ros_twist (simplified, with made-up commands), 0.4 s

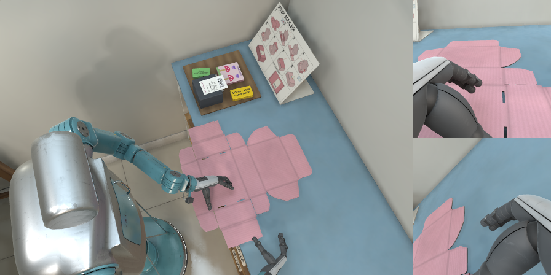R 566 -215 78, 8 98 -16, 89 -14 -44, 96, tips 15 -12 123, 21 101 126, 4 106 125. L 456 -2 53, 30 -54 -79, -91 -40 -7, 96, tips 15 12 123, 21 -106 124, 4 -106 126. Base. Camera 330 -355 1354, 11 43 -90, 94 -33 -4

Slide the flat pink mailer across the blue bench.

right_twist: {linear: {x: 0.000, y: 0.000, z: 0.000}, angular: {x: 0.00, y: 0.00, z: 0.00}}
right_gripper: {position: 0.096}
right_thumb: {thumb_x: 0.000, thumb_y: 0.000, thumb_z: 0.000}
right_index: {index_x: 0.000, index_y: 0.000, index_z: 0.000}
right_middle: {middle_x: 0.000, middle_y: 0.000, middle_z: 0.000}
left_twist: {linear: {x: 0.000, y: 0.000, z: 0.000}, angular: {x: 0.00, y: 0.00, z: 0.00}}
left_gripper: {position: 0.096}
left_thumb: {thumb_x: 0.000, thumb_y: 0.000, thumb_z: 0.000}
left_index: {index_x: 0.000, index_y: 0.000, index_z: 0.000}
left_middle: {middle_x: 0.000, middle_y: 0.000, middle_z: 0.000}
cmd_vel: {linear: {x: 0.002, y: 0.159}, angular: {z: 0.000}}
